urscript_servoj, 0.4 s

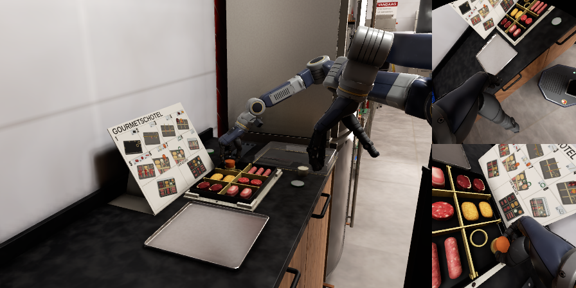R joints 79 88 -115 85 97 -29 -11, 496 -423 43, 0 0 -100, 98 21 0, 21, tips 15 21 124, 15 70 125, 7 44 63, -10 42 56, -22 41 51. L joints -61 97 58 125 -100 -114 -100, 303 185 272, -30 22 -93, -76 53 37, 96, tips 15 12 123, 21 -106 124, 4 -106 125, -13 -107 122, -28 -104 102. Torso joints 671. Base. Camera 624 888 549, -5 -95 -31, -100 7 -3
servoj([1.3831, 1.5323, -2.0016, 1.4821, 1.6947, -0.5009, -0.1903]) # right
rq_move(200) # right
set_thumb([0.015, 0.021, 0.124]) # right
set_index([0.015, 0.070, 0.125]) # right
set_middle([0.007, 0.044, 0.063]) # right
set_ring([-0.010, 0.042, 0.056]) # right
set_little([-0.022, 0.041, 0.051]) # right
servoj([-1.0648, 1.6998, 1.0171, 2.1836, -1.7384, -1.9850, -1.7450]) # left
rq_move(0) # left
set_thumb([0.015, 0.012, 0.123]) # left
set_index([0.021, -0.106, 0.124]) # left
set_middle([0.004, -0.106, 0.125]) # left
set_ring([-0.013, -0.107, 0.122]) # left
set_little([-0.028, -0.104, 0.102]) # left
set_torso([0.671])
set_base([0.000, 0.000, 0.0000])

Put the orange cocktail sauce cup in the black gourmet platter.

rq_move(188) # right
set_thumb([0.015, 0.018, 0.124]) # right
set_index([0.015, 0.074, 0.125]) # right
set_ring([-0.010, 0.041, 0.057]) # right
set_little([-0.021, 0.040, 0.051]) # right
set_base([0.000, 0.000, -0.0004])
